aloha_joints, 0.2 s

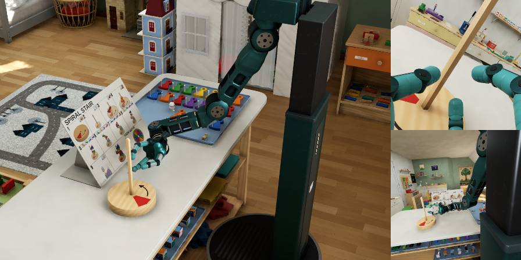R joints -27 22 50 87 -97 -17, 392 418 138, 10 99 -1, 99 -10 0, 42, tips 0 -29 152, 26 15 153, -26 15 152. Torso joints 655. Base. Camera -529 1862 1327, 37 -77 -52, -90 -43 1
[-0.467, 0.390, 0.881, 1.523, -1.692, -0.295, 0.29, 0.000, -0.029, 0.152, 0.026, 0.015, 0.153, -0.026, 0.015, 0.152, 0.655, 0.000, 0.000, 0.000]

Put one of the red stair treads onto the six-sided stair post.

[-0.456, 0.389, 0.912, 1.523, -1.695, -0.283, 0.27, 0.000, -0.027, 0.152, 0.024, 0.014, 0.153, -0.024, 0.014, 0.153, 0.655, 0.000, 0.000, 0.000]
